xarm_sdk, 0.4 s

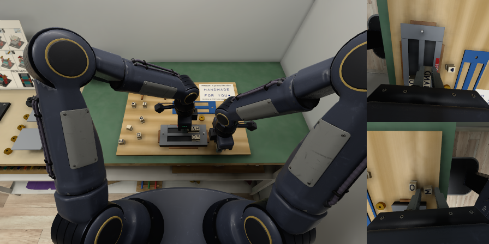R 342 -135 857, 0 0 -100, -100 -10 0, 33. L 411 -5 871, 0 0 -100, 100 0 0, 17. Base. Head 0 58. Camera 43 0 1496, 54 0 -84, 0 -100 0
right.set_servo_cartesian([341.8, -134.9, 856.9, -179.9, -0.1, -84.5])
right.set_gripper_position(254)
left.set_servo_cartesian([411.1, -4.9, 870.9, -179.9, 0.1, 90.1])
left.set_gripper_position(130)
base.move(0.0, 0.0, 0.0)
head.move(0.0, 57.5)

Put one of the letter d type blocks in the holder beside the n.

right.set_servo_cartesian([341.5, -135.2, 854.2, -180.0, -0.1, -84.7])
left.set_servo_cartesian([411.1, -7.2, 866.0, -180.0, 0.1, 90.1])
left.set_gripper_position(0)
